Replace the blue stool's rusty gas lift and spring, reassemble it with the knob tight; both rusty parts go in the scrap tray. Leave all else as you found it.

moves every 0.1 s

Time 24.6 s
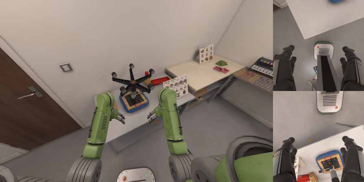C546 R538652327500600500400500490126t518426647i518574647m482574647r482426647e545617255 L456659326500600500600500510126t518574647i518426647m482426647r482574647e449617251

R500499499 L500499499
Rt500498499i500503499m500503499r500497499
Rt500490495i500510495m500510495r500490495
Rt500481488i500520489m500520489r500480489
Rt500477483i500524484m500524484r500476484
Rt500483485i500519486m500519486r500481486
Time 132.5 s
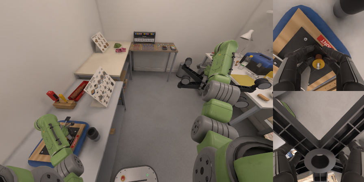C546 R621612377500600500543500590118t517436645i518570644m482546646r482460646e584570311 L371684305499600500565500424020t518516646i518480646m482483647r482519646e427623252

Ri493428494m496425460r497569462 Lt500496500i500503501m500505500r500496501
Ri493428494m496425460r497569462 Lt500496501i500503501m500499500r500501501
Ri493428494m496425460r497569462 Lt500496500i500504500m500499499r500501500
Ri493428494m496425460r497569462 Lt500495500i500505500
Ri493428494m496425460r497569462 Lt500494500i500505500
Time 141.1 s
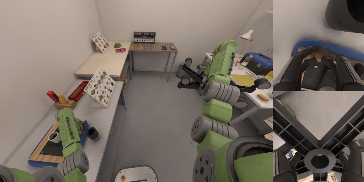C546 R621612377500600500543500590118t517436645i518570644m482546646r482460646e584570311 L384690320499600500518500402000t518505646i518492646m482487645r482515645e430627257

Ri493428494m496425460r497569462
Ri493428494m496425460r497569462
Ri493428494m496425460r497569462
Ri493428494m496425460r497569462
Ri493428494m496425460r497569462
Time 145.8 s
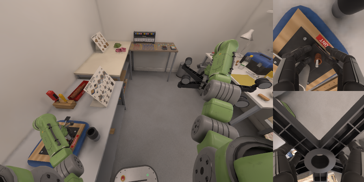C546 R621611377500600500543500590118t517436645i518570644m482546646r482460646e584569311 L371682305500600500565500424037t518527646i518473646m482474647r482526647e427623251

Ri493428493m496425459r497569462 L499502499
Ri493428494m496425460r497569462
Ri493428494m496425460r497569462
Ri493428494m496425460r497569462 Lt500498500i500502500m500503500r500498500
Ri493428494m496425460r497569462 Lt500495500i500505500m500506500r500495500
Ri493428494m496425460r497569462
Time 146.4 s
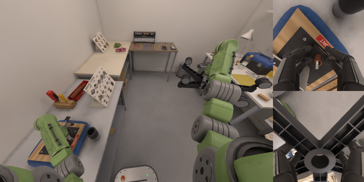C546 R621611377500600500543500590118t517436645i518570644m482546646r482460646e584569311 L371683305500600500565500424031t518523646i518476646m482478647r482523647e427623251

Ri493428494m496425460r497569462 Lt500495500i500504500m500506500r500495500
Ri493428494m496425460r497569462 Lt500495500i500504500m500506500r500495500
Ri493428494m496425460r497569462 Lt500495500i500504500m500506500r500495500
Ri493428494m496425460r497569462 Lt500495500i500504500m500506500r500495500
Ri493428494m496425460r497569462 Lt500495500i500504500m500501499r500495500
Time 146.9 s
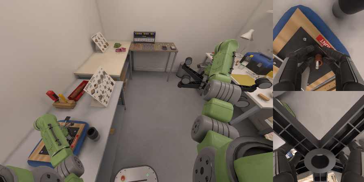C546 R621611377500600500543500590118t517436645i518570644m482546646r482460646e584569311 L371683305500600500565500424018t518516646i518482646m482483648r482518647e427623251

Ri493428494m496425460r497569462 Lt500495500i500504500r500500499
Ri493428494m496425460r497569462 Lt500495500i500504500r500500499
Ri493428494m496425460r497569462 Lt500495500i500504500
Ri493428494m496425460r497569462 Lt500495500i500504500m500501500
Ri493428494m496425460r497569462 Lt500495500i500505500
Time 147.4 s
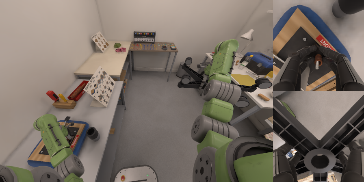C546 R621611377500600500543500590118t517436645i518570644m482546646r482460646e584569311 L371683305500600500565500424004t518508646i518488646m482482647r482518646e427623251

Ri493428494m496425460r497569462 Lt500496500i500505500r500501500
Ri493428494m496425460r497569462 Lt500497500i500505500
Ri493428494m496425460r497569462 Li500505500
Ri493428494m496425460r497569462 Lt500499500i500503500
Ri493428494m496425460r497569462 Lt500496498i500505497m500507497r500494498
Ri493428494m496425460r497569462 Lt500496498m500507498r500495499
Ri493428494m496425460r497569462 L499495498t500496498i500505497r500495499
Ri493428494m496425460r497569462 L499488498i500505498
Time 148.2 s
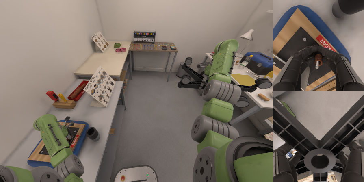C546 R621611377500600500543500590118t517436645i518570644m482546646r482460646e584569311 L371682305500600500565500424000t518504646i518492646m482483647r482518646e427623251

Ri493428494m496425460r497569462 L499477498
Ri493428494m496425460r497569462 L499470498
Ri493428494m496425460r497569462 L499470499500501500500
Ri493428494m496425460r497569462 L500476501500502500500
Ri493428494m496425460r497569462 L506486508500508499500
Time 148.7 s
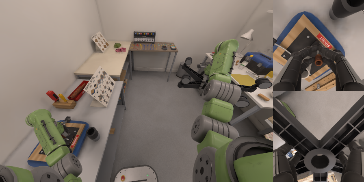C546 R621611377500600500543500590118t517436645i518570644m482546646r482460646e584569311 L371670305499600500564501423000t518504646i518492646m482484647r482518646e427617252

Ri493428494m496425460r497569462 L512498515499516499500
Ri493428494m496425460r497569462 L519512523500524500500i500505498
Ri493428494m496425460r497569462 L524524528500529500500
Ri493428494m496425460r497569462 L523531525500527500500
Ri493428494m496425460r497569462 L517534517501520500500i500504498
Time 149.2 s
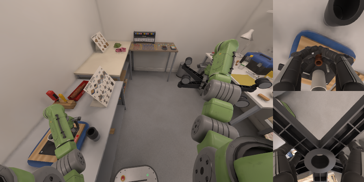C546 R621611377500600500543500590118t517436645i518570644m482546646r482460646e584569311 L382677317499600499528499404000t518504646i518492646m482484647r482518646e429621256

Ri493428494m496425460r497569462 L509530508501511500500
Ri493428494m496425460r497569462 L503524502
Ri493428494m496425460r497569462 L499516499
Ri493428494m496425460r497569462 L499511498t500498498
Ri493428494m496425460r497569462 L499506498
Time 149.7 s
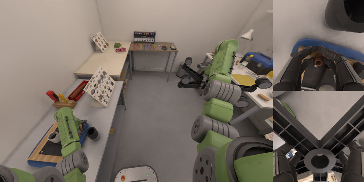C546 R621611377500600500543500590118t517436645i518570644m482546646r482460646e584569311 L384688320499600500518500402000t518504646i518492646m482484647r482518646e430626257

Ri493428494m496425460r497569462 L499502498t500498499
Ri493428494m496425460r497569462
Ri493428494m496425460r497569462
Ri493428494m496425460r497569462
Ri493428494m496425460r497569462
Ri493428494m496425460r497569462 Lt500499499i500502499m500504498r500496499
Ri493428494m496425460r497569462 Lt500508500i500494500m500499499r500501499
Ri493428494m496425460r497569462 Lt500518501i500485501m500492500r500506500
